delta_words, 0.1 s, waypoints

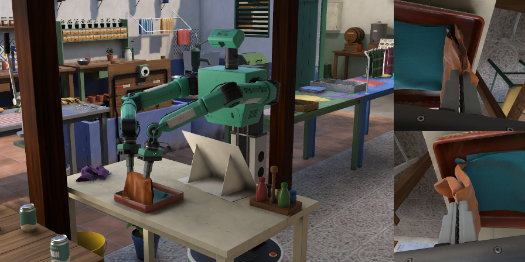R -315 734 2251, 4 95 -32, 66 22 72, 2. L -232 735 2176, -19 97 -12, -66 -21 -72, 3. Base. Camera 887, 0 24 97, 100 1 0

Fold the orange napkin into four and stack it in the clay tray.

R right 11 down 16 away 16 tipaway 1 ccw 1 close 2 L right 12 down 16 away 16 tipaway 1 tipright 1 open 2 B500501500
